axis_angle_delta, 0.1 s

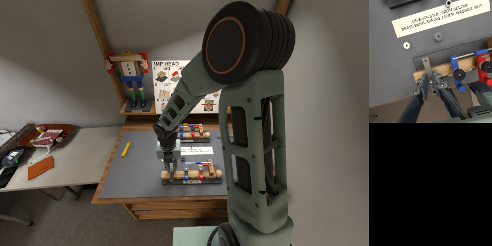R 353 188 961, -1 -1 -100, 0 -100 1, 15. Base. Camera 3 133 1587, 73 -2 -68, -2 -100 0

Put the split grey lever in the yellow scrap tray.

position: 0.0 0.0 0.2; gripper: 0.0
